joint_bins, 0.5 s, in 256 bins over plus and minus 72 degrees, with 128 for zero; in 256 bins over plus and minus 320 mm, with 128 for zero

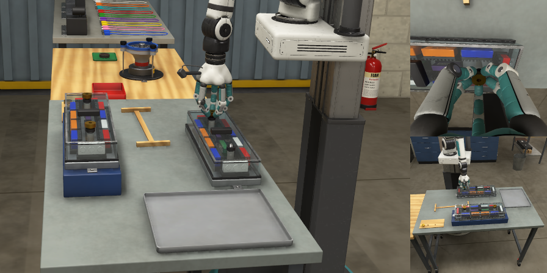R joints -32 29 142 0 9 168, 324 165 946, 0 0 -100, -73 -69 0, 25, tips 0 -20 147, 19 -6 146, 14 16 146, -12 17 147, -19 -7 147. Torso joints 836. Base. Camera 567 2098 1583, -11 -93 -35, -99 10 5

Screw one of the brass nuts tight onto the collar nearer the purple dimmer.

128 128 128 127 128 48 50 128 126 128 130 128 128 129 129 128 127 129 128 126 127 128 128 128 128 128
